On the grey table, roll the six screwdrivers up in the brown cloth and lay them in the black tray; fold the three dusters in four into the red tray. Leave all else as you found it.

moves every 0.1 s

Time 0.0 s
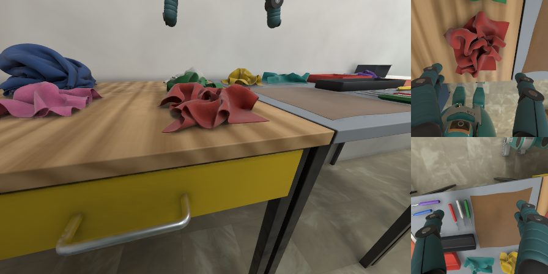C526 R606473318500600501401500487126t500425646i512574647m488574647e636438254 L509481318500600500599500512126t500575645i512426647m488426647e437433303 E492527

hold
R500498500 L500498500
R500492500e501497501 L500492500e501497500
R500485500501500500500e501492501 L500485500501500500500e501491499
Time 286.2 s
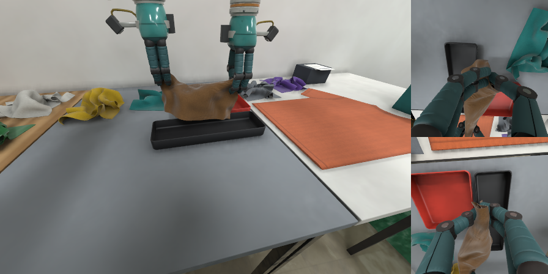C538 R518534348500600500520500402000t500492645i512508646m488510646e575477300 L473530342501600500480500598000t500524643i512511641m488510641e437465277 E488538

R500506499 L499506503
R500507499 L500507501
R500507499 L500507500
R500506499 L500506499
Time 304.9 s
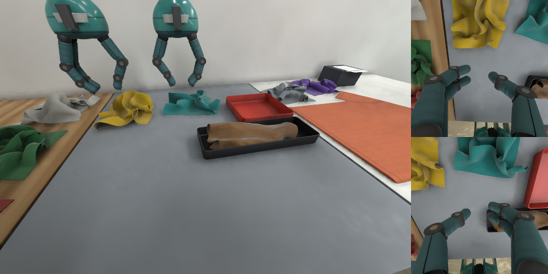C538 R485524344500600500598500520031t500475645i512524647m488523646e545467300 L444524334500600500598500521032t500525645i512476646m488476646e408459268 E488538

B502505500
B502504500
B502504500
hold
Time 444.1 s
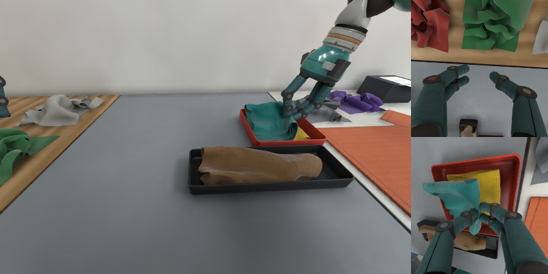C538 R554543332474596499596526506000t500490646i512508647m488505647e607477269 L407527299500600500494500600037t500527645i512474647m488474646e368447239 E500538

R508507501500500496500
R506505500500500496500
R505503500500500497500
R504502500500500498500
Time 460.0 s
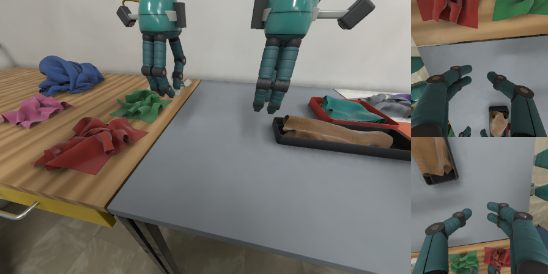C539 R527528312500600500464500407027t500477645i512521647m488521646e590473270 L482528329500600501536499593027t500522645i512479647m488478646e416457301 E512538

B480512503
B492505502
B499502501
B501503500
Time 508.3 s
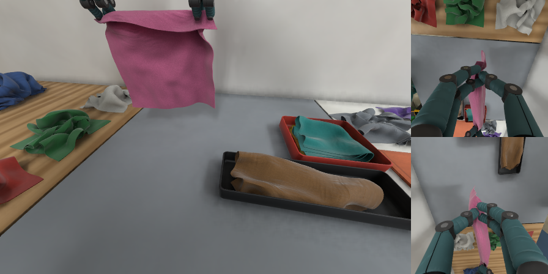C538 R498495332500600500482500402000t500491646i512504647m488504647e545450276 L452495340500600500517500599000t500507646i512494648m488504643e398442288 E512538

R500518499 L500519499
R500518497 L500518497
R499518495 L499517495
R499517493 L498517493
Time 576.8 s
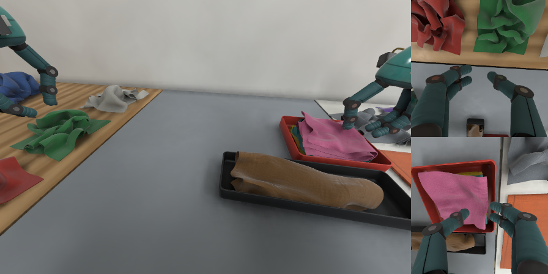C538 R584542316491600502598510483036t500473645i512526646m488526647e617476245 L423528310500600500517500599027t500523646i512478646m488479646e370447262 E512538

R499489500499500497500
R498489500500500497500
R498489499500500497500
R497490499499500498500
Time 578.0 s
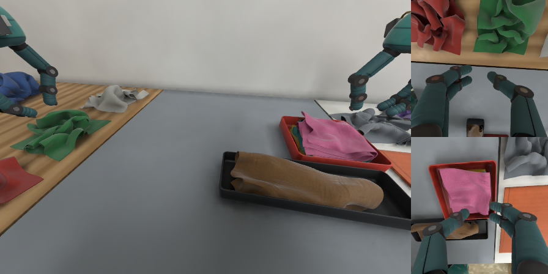C538 R580530315499600500598501482036t500473645i512526646m488526647e615469248 L423528310500600500517500599027t500523646i512478646m488479646e370447262 E512538

R498496500
hold
hold
hold
R498502500
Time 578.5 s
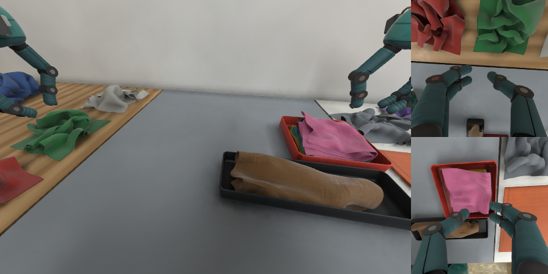C538 R579528315500600500599500483036t500473645i512526646m488526647e615469248 L423528310500600500517500599027t500523646i512478646m488479646e370447262 E512538

R497504500
R495507500
R494508500
R493509500
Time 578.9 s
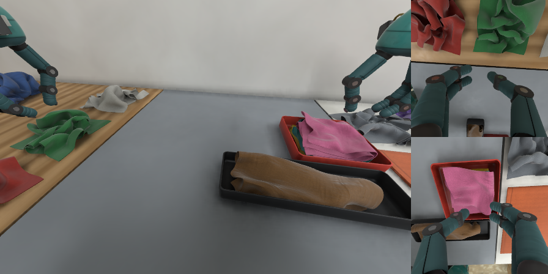C538 R577531315500600500599500483036t500473645i512526646m488526647e614470249 L423528310500600500517500599027t500523646i512478646m488479646e370447262 E512538

R492508500
R492508500
R493509501
R494509501
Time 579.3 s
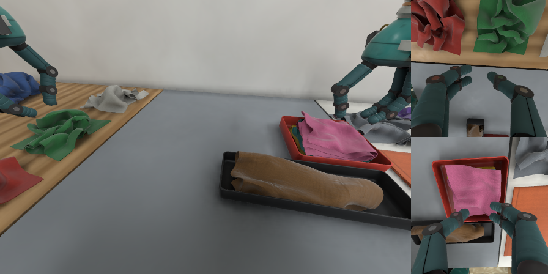C538 R574535315500600500599500483036t500473645i512526646m488526647e613472251 L423528310500600500517500599027t500523646i512478646m488479646e370447262 E512538

R494509500
R493509500
R493509500
R494508500
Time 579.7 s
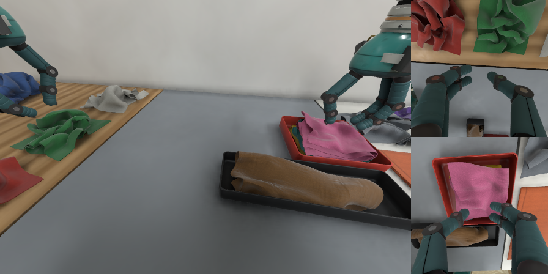C538 R571539315500600500599500483036t500473645i512526646m488526647e611474252 L423528310500600500517500599027t500523646i512478646m488479646e370447262 E512538

R494508500
R494509500
R496510500
R497510500
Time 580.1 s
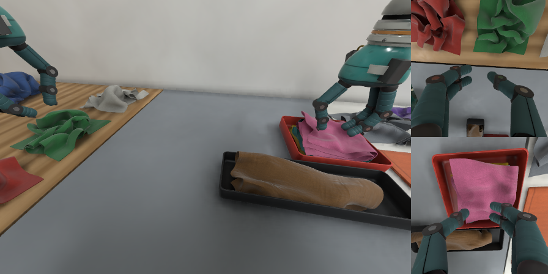C538 R569543315500600500599500483036t500473645i512526646m488526647e610476252 L423528310500600500517500599027t500523646i512478646m488479646e370447262 E512538

R497511499
R498511499
R499511499
R499511499
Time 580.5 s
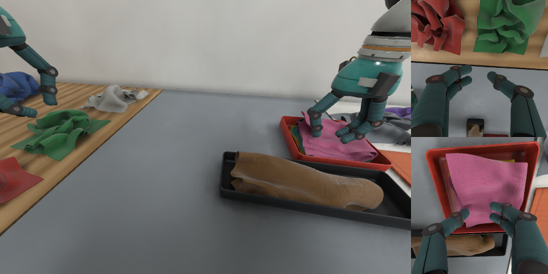C538 R568547315500600500599500483036t500473645i512526646m488526647e609479253 L423528310500600500517500599027t500523646i512478646m488479646e370447262 E512538

R499511499
R500509499
R500507499
R500505499
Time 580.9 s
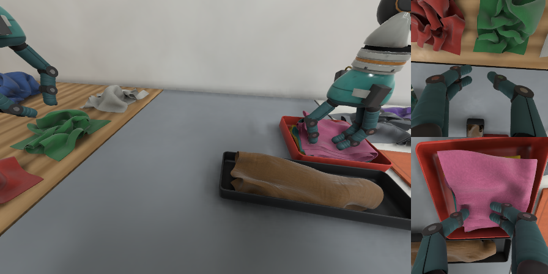C538 R568551314500600500599500483036t500473645i512526646m488526647e609481252 L423528310500600500517500599027t500523646i512478646m488479646e370447262 E512538

R500503500
R500502500
hold
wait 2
R499501499
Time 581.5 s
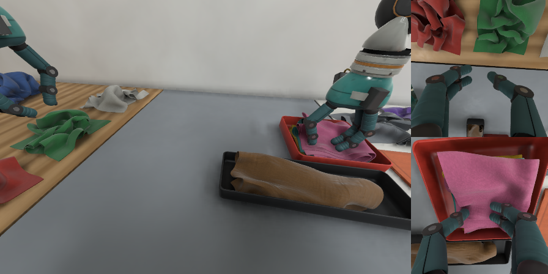C538 R568552314500600500599500483036t500473645i512526646m488526647e609481252 L423528310500600500517500599027t500523646i512478646m488479646e370447262 E512538

R499501498500499500500
R499501497500497500500
R500501497500496500500
R500501496500496500500
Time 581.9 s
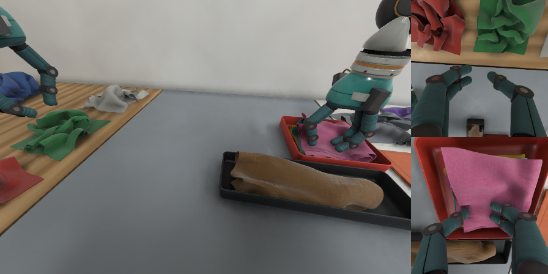C538 R568552314500600501599500487036t500473645i512526646m488526647e609481252 L423528310500600500517500599027t500523646i512478646m488479646e370447262 E512538

R500501496499496500500
R500501496499495500500
R499501497500495500500
R499502496500496500500
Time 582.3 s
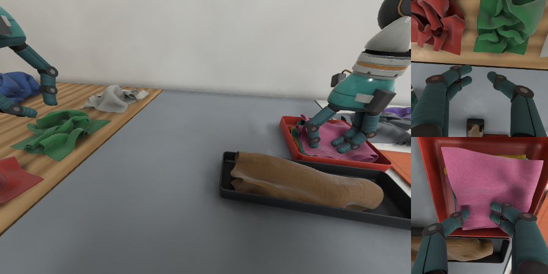C538 R567552312500600500600500493036t500473645i512526646m488526646e610481252 L423528310500600500517500599027t500523646i512478646m488479646e370447262 E512538

R500502496500496500500
R500501497500496500500
R500501497500497500500
R500502498500498500500
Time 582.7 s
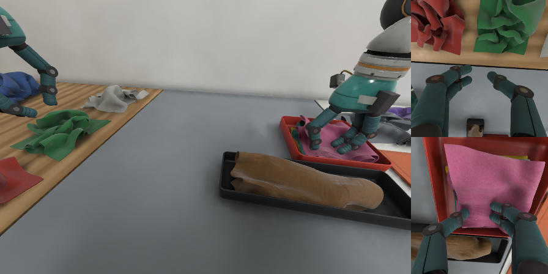C538 R567552311500600500600500498036t500473645i512526646m488526646e610481251 L423528310500600500517500599027t500523646i512478646m488479646e370447262 E512538

R500502498
hold
hold
Rt500499501
Rm500501501
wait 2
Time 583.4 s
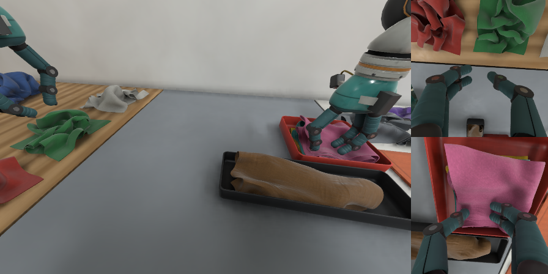C538 R567552311500600501600500500036t500473646i512526646m488526647e611481251 L423528310500600500517500599027t500523646i512478646m488479646e370447262 E512538

R500499499m500501500
R500496499t500499500
R500492499 L500500500
R500488500
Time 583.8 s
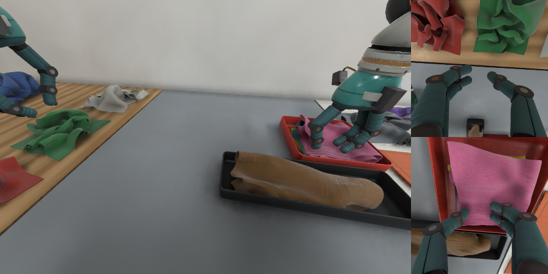C538 R567550310500600500600500500037t500472646i512526646m488527647e611480251 L423528310500600500517500599027t500523646i512478646m488479646e370447262 E512538

R501486501
R501486501t500501500m500499500
R501487500
R501487500499501500500
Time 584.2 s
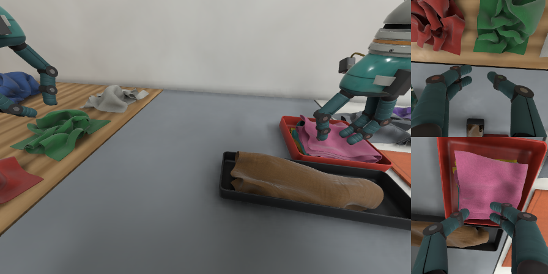C538 R567545311500600500600500500036t500473646i512526646m488526647e612477251 L423528310500600500517500599027t500523646i512478646m488479646e370447262 E512538

R501487500500502500500
R501487501500502500500
R501487500500502500500
R501487500500502500500
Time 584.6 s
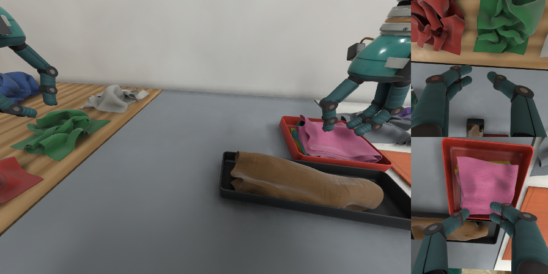C538 R568539311500600500600500497036t500473646i512526646m488526647e612474250 L423528310500600500517500599027t500523646i512478646m488479646e370447262 E512538

R501487500500502500500
R501487500500502500500
R501487500499502500500
R501488501499502500500
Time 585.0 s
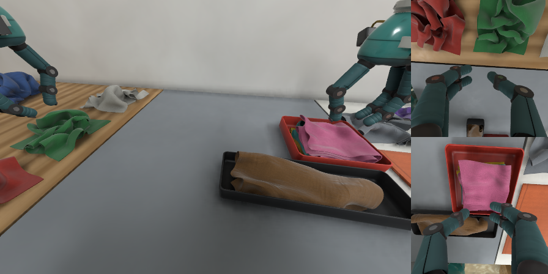C538 R568532311500600500600500493036t500473646i512526646m488526647e613471250 L423528310500600500517500599027t500523646i512478646m488479646e370447262 E512538

R501490501
R501492500500501500500
R501494500
R500495500500501500500
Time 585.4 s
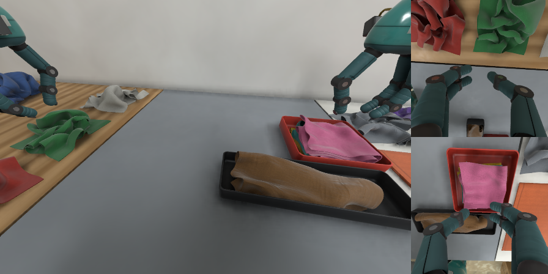C538 R568529311500600500600500492036t500473646i512526646m488526647e613470250 L423528310500600500517500599027t500523646i512478646m488479646e370447262 E512538

hold
hold
hold
R500499497t500492500i500507501m500508500 L500499499t500508500i500491500m500491500
R499497494t500484500i500516501m500516500 L501497497t500517500i500483500m500483500
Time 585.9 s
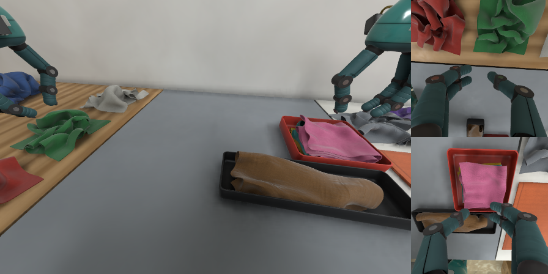C538 R568528310500600500600500491039t500472646i512528647m488527647e613469250 L423528310500600500517500599031t500524646i512477646m488477647e370447261 E512538

R498494491500501500500t500477500i500523500m500524500 L502495496t500524500i500476500m500476500
R497493488t500475499i500526499m500527499 L502494495t500526500i500474500m500473500
R498493487500501500500t500479499i500523499m500523499 L502494495t500524500i500474500m500474500
R498493487t500486499 L502494494t500516500i500482500m500481500
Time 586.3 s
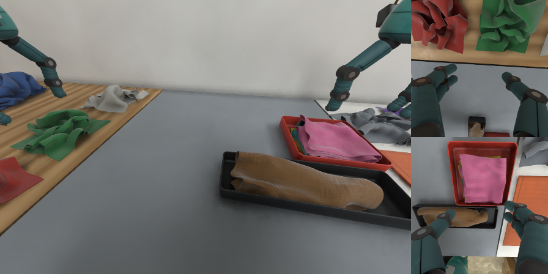C538 R567525306500600500599500490095t500444646i512556647m488556647e615467248 L424525308500600500517500598090t500554646i512447647m488447647e369446260 E512538

R497493487500501500500t500491500m500507500 L502494494t500511499m500490499
R497492487500502500500 L502494495
R497492488 L503494495
R497492488t500501500 L503494494t500501500
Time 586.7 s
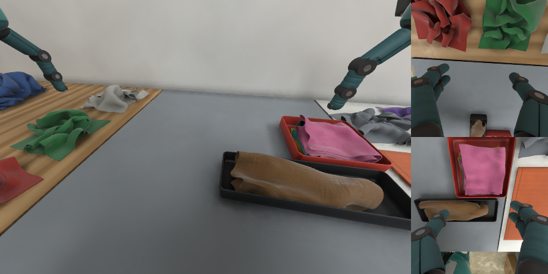C538 R566522300500600500599500488111t500435646i512563647m488563647e618466245 L425522306500600500517500598110t500564645i512438647m488437646e369445259 E512538

R497492487500501500500t500501500 L502494494
R497492487 L502493495
R497493487499501500500 L502493495
R497493487499501500500e503492495 L502494495
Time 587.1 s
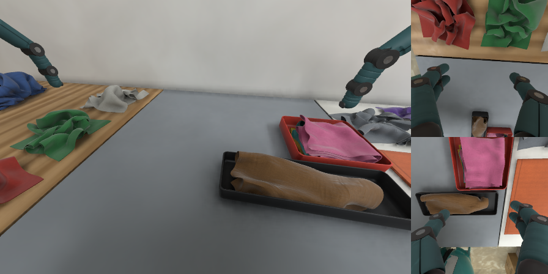C538 R565519294500600500599500487110t500436646i512563647m488563647e619464243 L426520303500600500517500599110t500565645i512438647m488437646e368444257 E512538

R497492488500501500500 L502494494
R497492488500501500500 L502494494
R497493487 L502494494
R497492487500501500500 L503494495
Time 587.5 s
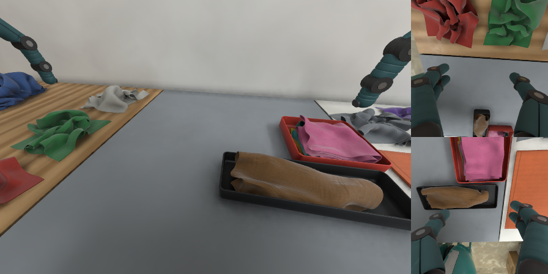C538 R564516289500600500599500485110t500436646i512563647m488563647e621461240 L427517301500600500517500599110t500565645i512438647m488437646e368443256 E512538

R497492487500502500500 L503494495
R497493488 L502494494
R498494490 L501494495
R498495492500501500500 L501496497
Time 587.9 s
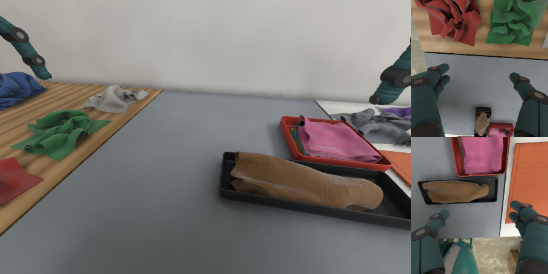C538 R562513284500600500599500484110t500436646i512563647m488563647e622459238 L427514298500600500517500599110t500565645i512438647m488437646e368442255 E512538

R499496494 L501497498
R499497496 L501498498
hold
hold
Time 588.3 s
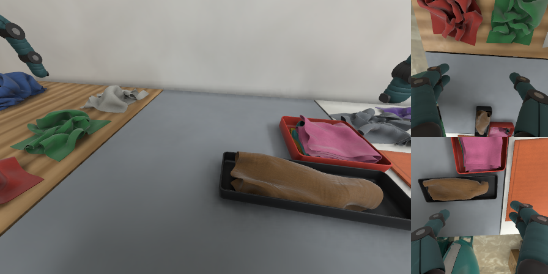C538 R562511282500600501599500483110t500436646i512563647m488563647e623458238 L428514298500600500517500599110t500565645i512438647m488437646e367442254 E512538

R500500500
hold
hold
hold
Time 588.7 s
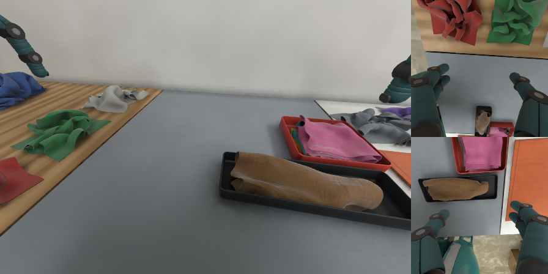C538 R562511281500600500599500483110t500436646i512563647m488563647e623458237 L428514298500600500517500599110t500565645i512438647m488437646e367442254 E512538

hold
hold
hold
hold
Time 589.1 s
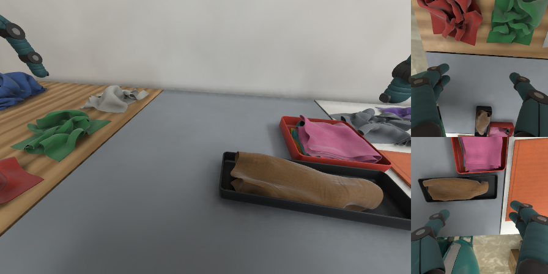C538 R562511282500600500599500483110t500436646i512563647m488563647e623458238 L428514298500600500517500599110t500565645i512438647m488437646e367442255 E512538

done
